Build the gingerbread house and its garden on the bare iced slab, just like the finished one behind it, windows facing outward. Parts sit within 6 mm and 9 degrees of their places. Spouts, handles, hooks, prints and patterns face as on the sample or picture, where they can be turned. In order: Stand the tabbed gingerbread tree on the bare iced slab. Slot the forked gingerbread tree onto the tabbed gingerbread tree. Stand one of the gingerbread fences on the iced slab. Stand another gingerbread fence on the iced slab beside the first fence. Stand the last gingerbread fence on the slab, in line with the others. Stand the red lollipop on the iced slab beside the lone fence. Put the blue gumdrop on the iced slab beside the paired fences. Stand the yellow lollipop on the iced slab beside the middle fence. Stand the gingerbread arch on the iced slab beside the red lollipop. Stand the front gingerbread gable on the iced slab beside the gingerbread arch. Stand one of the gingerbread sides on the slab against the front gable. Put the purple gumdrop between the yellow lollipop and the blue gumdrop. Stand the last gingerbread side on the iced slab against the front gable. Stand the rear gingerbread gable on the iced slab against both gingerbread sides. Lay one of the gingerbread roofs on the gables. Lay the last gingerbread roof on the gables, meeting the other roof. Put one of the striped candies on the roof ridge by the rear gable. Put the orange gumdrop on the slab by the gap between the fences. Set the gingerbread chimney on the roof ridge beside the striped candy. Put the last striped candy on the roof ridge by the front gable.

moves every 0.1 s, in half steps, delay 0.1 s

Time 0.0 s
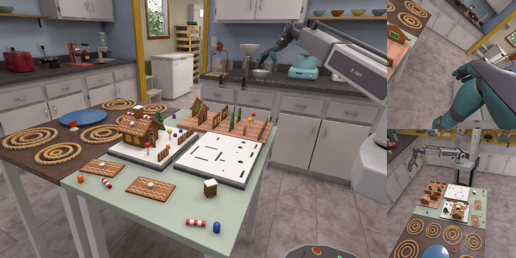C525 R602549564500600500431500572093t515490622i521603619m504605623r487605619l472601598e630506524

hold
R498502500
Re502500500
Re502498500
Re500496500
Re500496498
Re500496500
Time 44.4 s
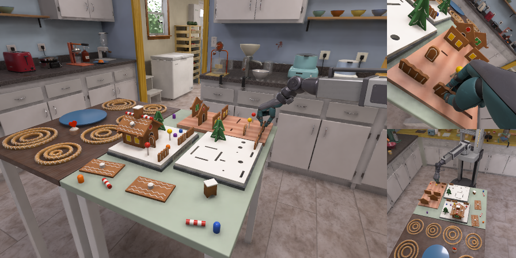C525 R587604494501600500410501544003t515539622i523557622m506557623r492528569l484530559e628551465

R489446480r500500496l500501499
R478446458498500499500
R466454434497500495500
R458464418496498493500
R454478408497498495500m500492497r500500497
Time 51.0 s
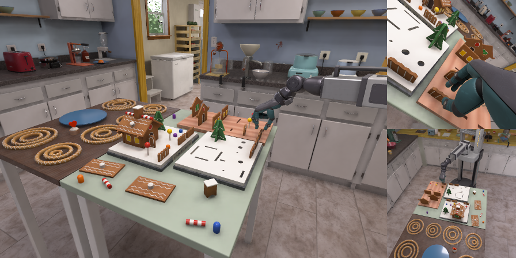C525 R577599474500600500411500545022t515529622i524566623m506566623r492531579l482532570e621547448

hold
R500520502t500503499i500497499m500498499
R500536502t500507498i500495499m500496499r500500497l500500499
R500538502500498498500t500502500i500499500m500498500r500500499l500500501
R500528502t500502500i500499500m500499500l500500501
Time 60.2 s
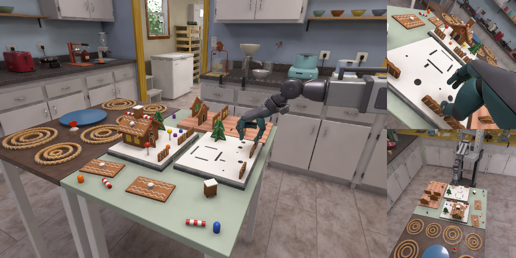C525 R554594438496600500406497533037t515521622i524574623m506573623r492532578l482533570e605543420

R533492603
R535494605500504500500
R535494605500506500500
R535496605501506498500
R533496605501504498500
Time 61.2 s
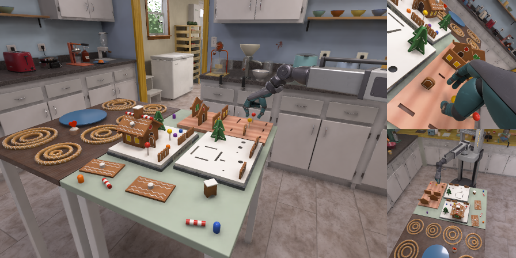C525 R571592493499600500409499541037t515521622i524574623m506573623r492532578l482533570e615541466

R532504601500504500500
R529508590501504498500
R524510575501504498500
R516510552
R510510533500502500500
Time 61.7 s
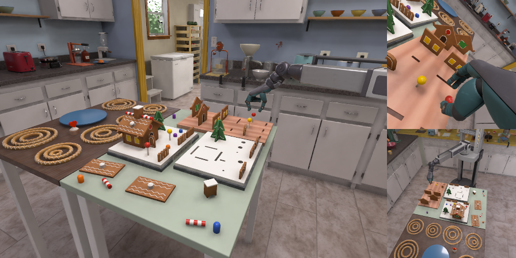C525 R580593518500600500410500544037t515521622i524574623m506573623r492532578l482533570e621542490

R505506513
hold
R500500500
hold
hold
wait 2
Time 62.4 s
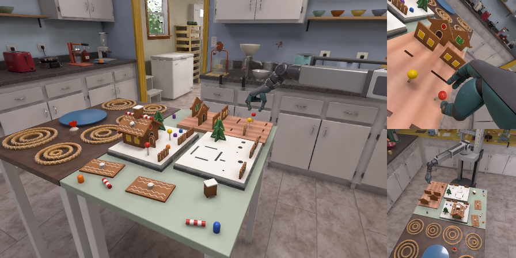C525 R581594521500600500410500544037t515521622i524574623m506573623r492532578l482533570e621543492

hold
R500500500
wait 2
R498516500t500502500i500497500m500498500
R498532500t500503500
R498534500t501508499i500495500m500495499r500499497l501499499
R500526500t500499500i500499500m500499500r500500499l500500501
R500514500t500499500
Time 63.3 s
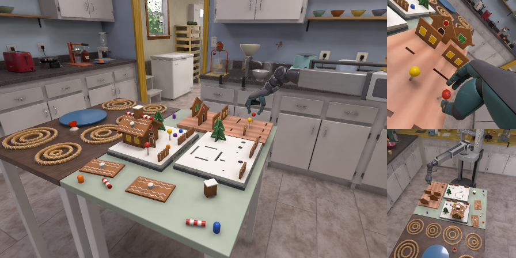C525 R580600521500600500410500544029t515526621i524570623m506570623r492531577l482532569e621549491

hold
hold
Rt500503501i500495500m500496500
Rt500504501i500493500m500494500
Rt500505500i500493500
Rt500506500i500493499m500494500
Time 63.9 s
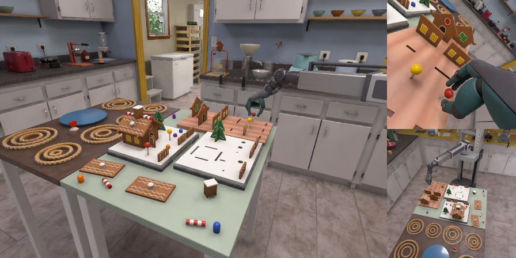C525 R580601521500600500410500544026t515526622i524567623m506568623r492532578l482532570e621549491

Rt500506500i500494499m500494500
Rt500505500i500495499m500494500
Rt500503499i499500500m500499499
Rt501508497i499499500m500497498r500499498l501500499
Rt501513495i499497499m500495497r500499496l501499496
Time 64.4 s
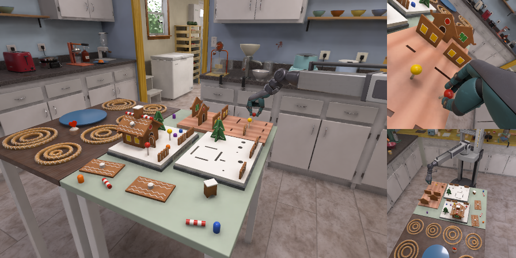C525 R580601521500600500410500544017t515530623i523561623m506562623r492532578l482532570e621549491

Ri499495499l502499496
Ri499493498m500493497r500499496l502499496
Rr500499496l502500496
Rr500499496l501499496
Rm500493498r500499496l501499496
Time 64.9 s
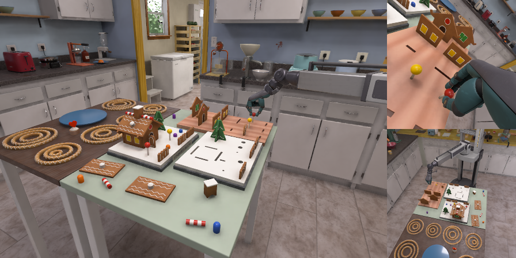C525 R580601521500600500410500544015t515531622i523561622m506562623r492530573l483531565e621549491

Rt501512496i500495499r500499496l500499496
R500494500
R500484500r500499496l500500498
R500470502i499495499r500499496l501501498
R500456502
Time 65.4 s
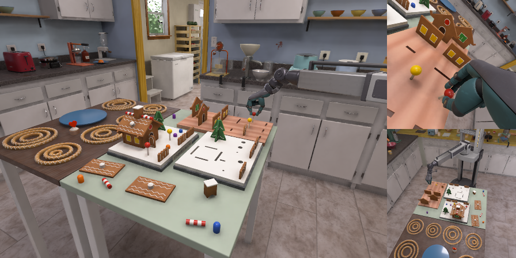C525 R580600521500600500410500544015t515531622i524560622m506562623r492529568l483530559e621548491

R496444493r500500496l500501499
R489436478500500498500
R477438456
R466446434499500496500
R455460416497500495500
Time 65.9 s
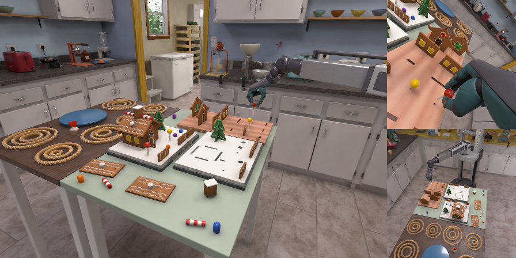C525 R577584514501600500410501544015t515531622i524560622m506562623r492528565l483531557e617533483

R452474409497500495500
R451484405497500495500
R449490405497500495500
R448496403
R448502403497500497500
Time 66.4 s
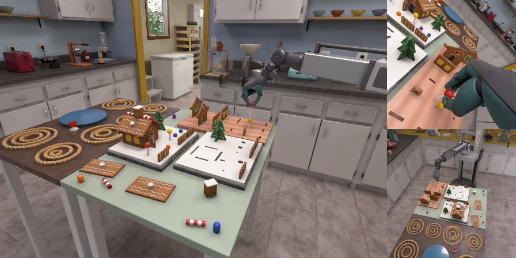C525 R565578491506600498411506545015t515531622i524560622m506562623r492528564l483531557e607528466

R450504403497500495500
R451506405497500495500
R448508403497500495500
R449512405497498495500
R449514405495498495500
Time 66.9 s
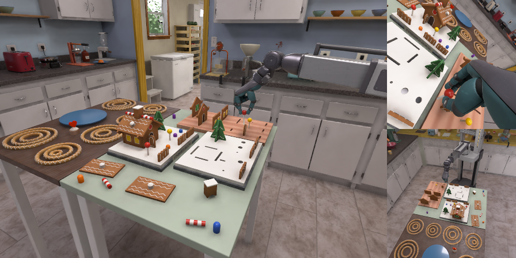C525 R552579465510599496411511545015t515531622i524560622m506562623r492528564l483531557e594528444

R451514405495500495500
R451516405
R451518405497500497500
R451518407497500495500
R449520405497500495500
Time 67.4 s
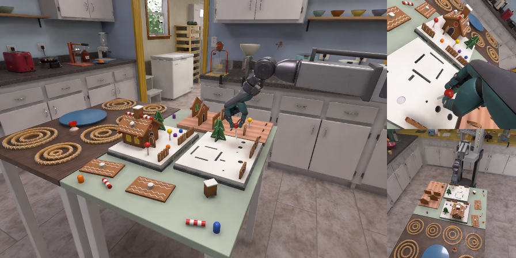C525 R539584439515599494412516544015t515531622i524560622m506562623r492528564l483531557e581531423

R449524407497500497500
R452526409497500497500
R455526416497500497500
R462526427497500497500
R473526445497500497500
